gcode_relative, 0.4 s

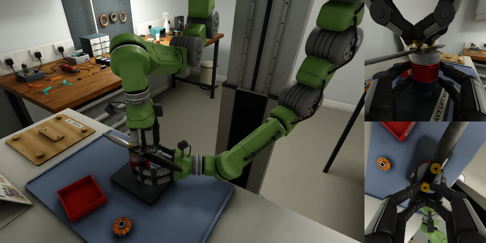R 461 -116 160, -4 7 -100, -87 -50 0, 14, tips 18 -14 146, 18 15 146, -18 6 143, -18 -5 143. L 466 -147 86, 51 -86 0, -86 -51 0, 49, tips 18 32 146, 18 -33 146, -18 -34 146, -18 33 146. Base. Camera 784 212 549, -69 -46 -56, -56 83 0

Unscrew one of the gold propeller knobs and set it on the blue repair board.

T1 G91 G1 X-7.9 Y-11.9 Z0.1 A0.1 B0.1 C48.9 S0.2
T2 G91 G1 X0.0 Y0.0 Z0.0 A0.0 B0.0 C0.0 S34.4
